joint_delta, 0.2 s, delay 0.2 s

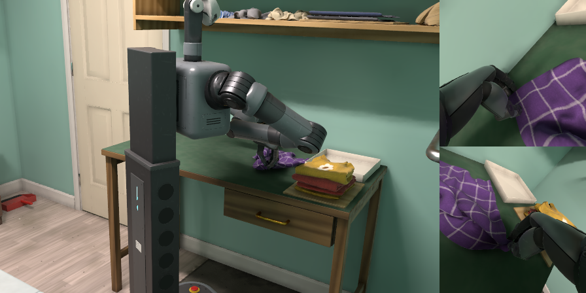R joints 49 37 -88 129 20 -113 131, 392 -34 52, 1 0 -100, 84 -54 1, 0, tips 16 44 121, 24 57 125, 6 57 125, -13 50 121. L joints 61 59 -90 92 34 -46 85, 659 232 16, 0 1 -100, -99 -14 0, 34, tips 16 -21 123, 26 -71 125, 6 -72 125, -15 -71 121. Torso joints 658. Base. Camera -755 -1310 637, 55 78 -29, 82 -57 3

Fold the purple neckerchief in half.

R500500500500501500500500t504522489i499482492m500491496r500501500 L497498499499496501503477t502483497i499508499m500506498r500507500 B500500500
